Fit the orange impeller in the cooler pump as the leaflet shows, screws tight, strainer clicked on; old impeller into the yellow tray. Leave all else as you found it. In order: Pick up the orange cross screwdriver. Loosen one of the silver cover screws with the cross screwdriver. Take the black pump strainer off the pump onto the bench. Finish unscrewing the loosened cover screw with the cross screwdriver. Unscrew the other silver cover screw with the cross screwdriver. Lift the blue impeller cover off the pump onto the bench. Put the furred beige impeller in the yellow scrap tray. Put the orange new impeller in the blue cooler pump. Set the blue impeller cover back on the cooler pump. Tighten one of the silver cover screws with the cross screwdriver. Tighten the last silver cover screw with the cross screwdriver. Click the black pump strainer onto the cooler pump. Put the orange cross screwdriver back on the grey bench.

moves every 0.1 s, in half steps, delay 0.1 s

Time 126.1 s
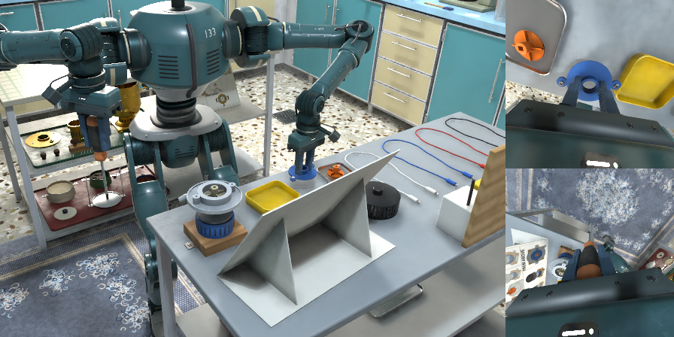C531 R422628479500600500406500534029e360590520 L542695568500600500426500432032e581610625

L499520499
L500512500
L500512500
L500514500
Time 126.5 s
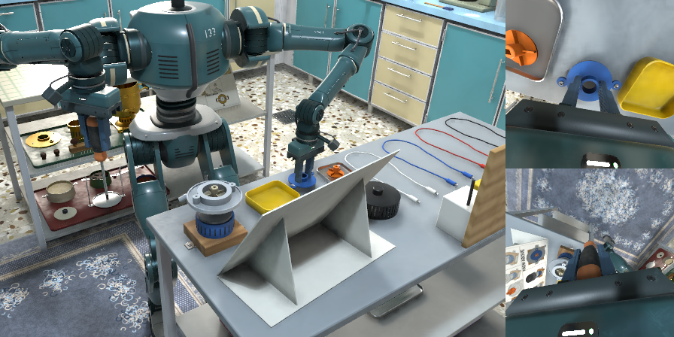C531 R421628479500600500406500534029e360590520 L542701568500600500427500432032e581612623

L500512500
L500506500
L500502500500500500515
hold
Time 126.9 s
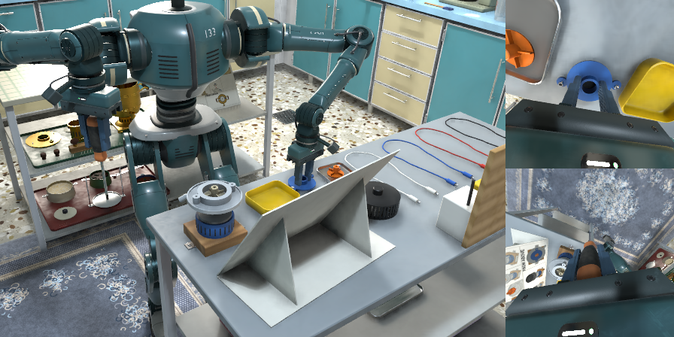C531 R421628479500600500406500534029e360590520 L542703568500600500427500432032e581613622

hold
hold
hold
hold
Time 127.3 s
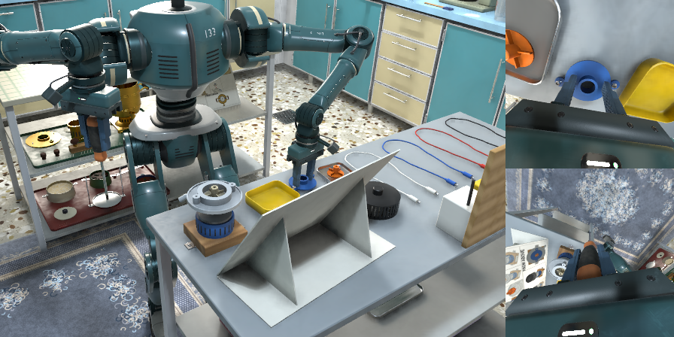C531 R421628479500600500406500534029e360590520 L542703568500600500427500432047e581613622

L499472499
L493442493500500500484
L475428474500504500500
L456430456501508499500
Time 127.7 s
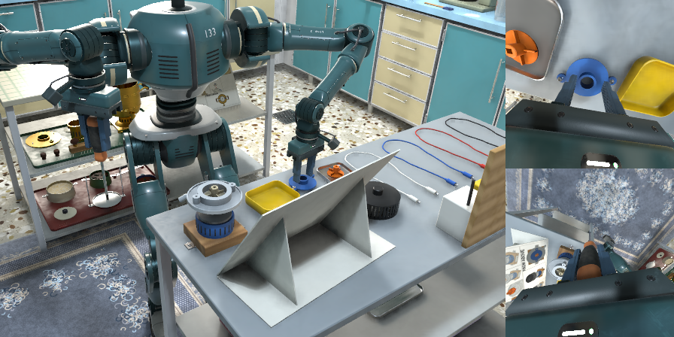C531 R422628479500600500406500534029e360590520 L542697567500600500427500432042e581611623

L442436439501510499500e485464414
L434442430500510500500
L431444428500510500500
L431446428500512500500
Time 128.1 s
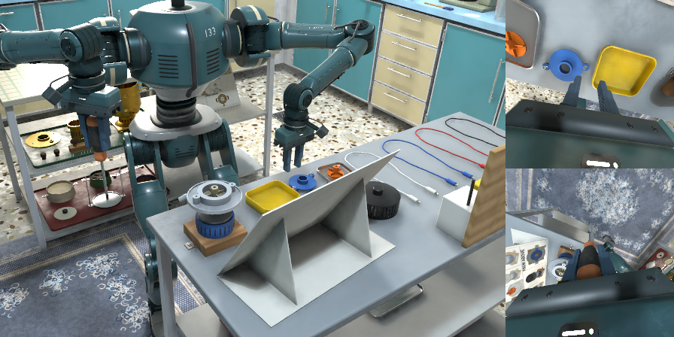C531 R422628479500600500406500534029e360590520 L530684555500600500422500437031e578605608

L431446428500512500500
L430450426500512500500e448470414
L428454425500512500500
L427456423499512499500
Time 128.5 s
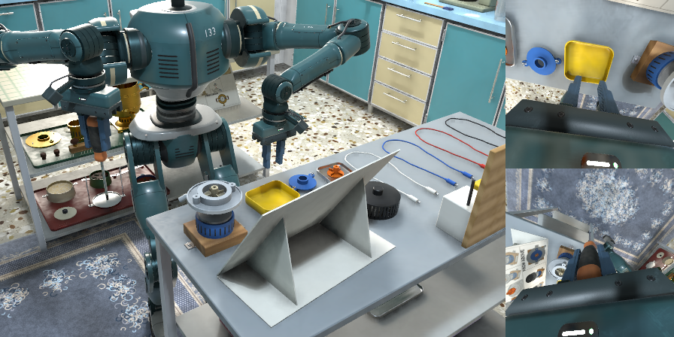C531 R422628479500600500406500534029e360591520 L513671538500600500417500445031e565598584

L425460422497510500500
L424466420499510501500
L423470419500512500500
L423470419499512499500e414492436
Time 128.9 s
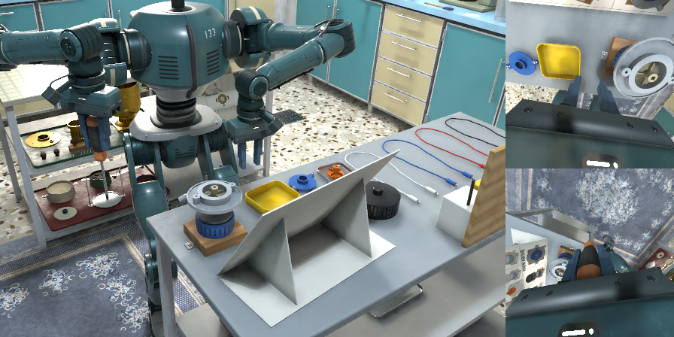C531 R422628479500600500406500534029e360590520 L499664524500600500413500451031e554596573

L424476420497512500500e408492442
L430486426497512500500
L452512449
L477534474
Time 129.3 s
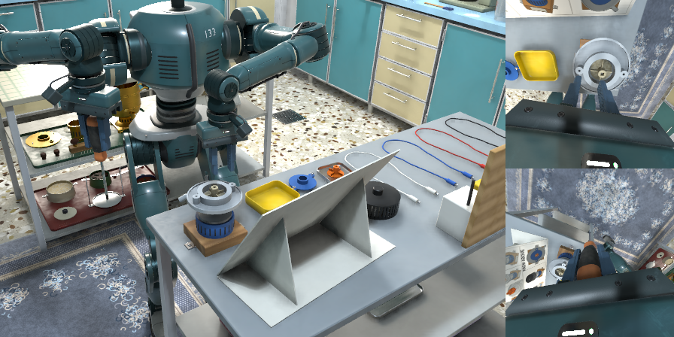C531 R421628479500600500406500534029e360590520 L483659508500600501409500459031e535595560

L497530492
L500512497
hold
hold
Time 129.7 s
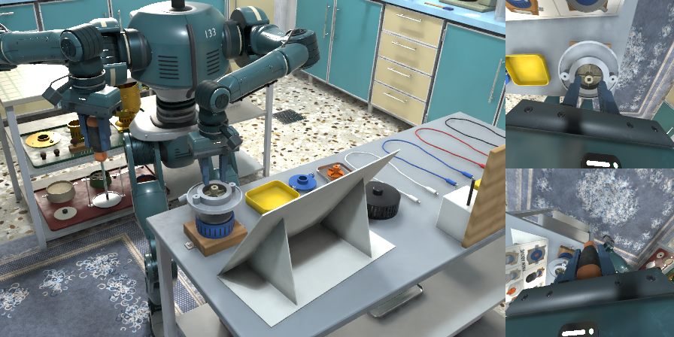C531 R422628479500600500406500534029e360590520 L480664504500600500409500459031e531598558

hold
hold
hold
L501514501
L501526501
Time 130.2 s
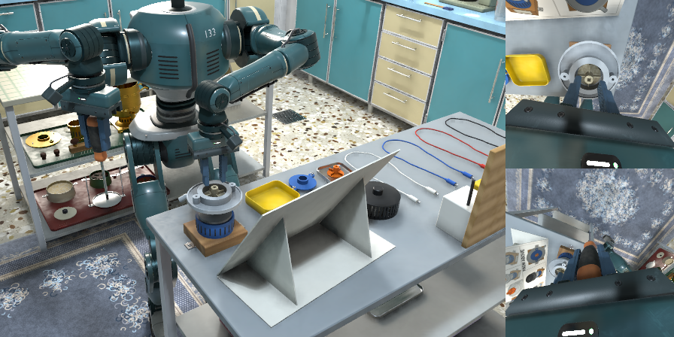C531 R421628479500600500406500534029e360590520 L480664504500600500409500459031e531598558

L500532500
L499526499
L499516501
hold
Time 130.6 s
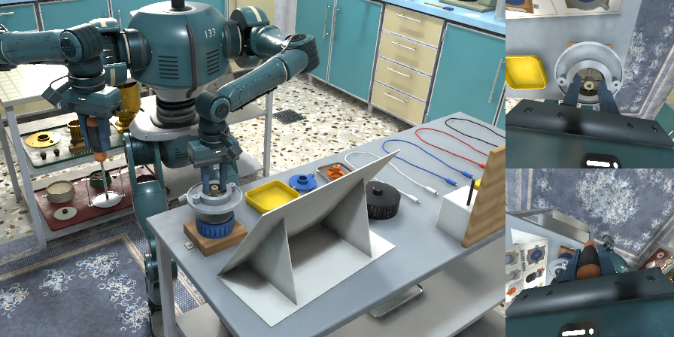C531 R421628479500600500406500534029e360590520 L480670504500600500409500459031e531602557

hold
hold
L501498499500500500469
hold
L500500500
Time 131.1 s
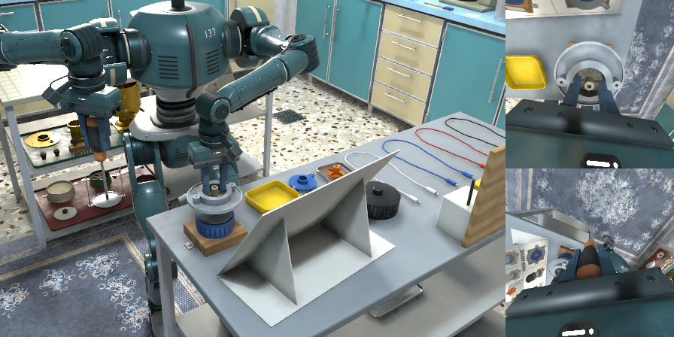C531 R421628479500600500406500534029e360590520 L480670504500600500409500459027e531602557

hold
hold
hold
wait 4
L500482500
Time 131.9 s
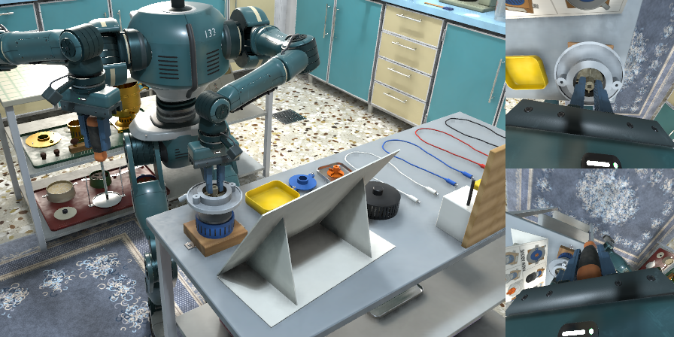C531 R421628479500600500406500534029e360590520 L480670504500600500409500459016e531602557

L500462500
L501448501
L507450507
L518458518500498500500
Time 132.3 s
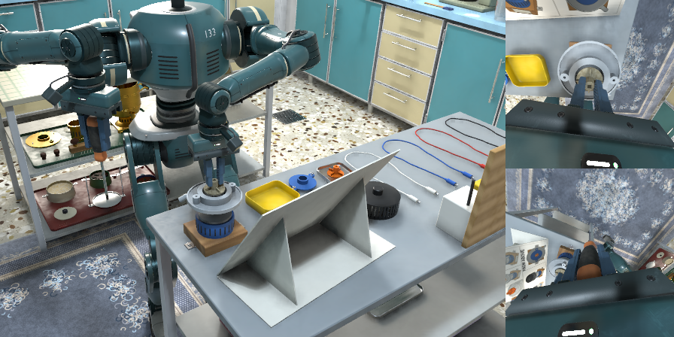C531 R421628479500600500406500534029e360590520 L480662505500600500409500459016e532597558

L532468533501492501500
L551480551501488501500
L565492565503486500500
L572510572501484499500
